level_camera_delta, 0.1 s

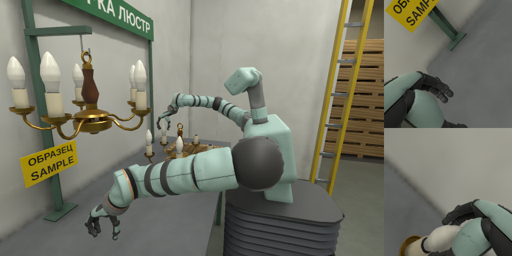R -168 286 1152, 0 100 0, -95 0 32, 44, tips 12 11 104, 21 68 105, 5 68 105. L -229 413 445, 0 100 0, 97 0 -26, 45, tips 12 -10 104, 20 -68 105, 6 -68 105. Base. Camera 498, 0 24 97, 100 -2 0

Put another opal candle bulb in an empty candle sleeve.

R500477501500499500502t500500500i499501500m501501500 L500500500500500500501t500499500i500500500m500500500 B500500500
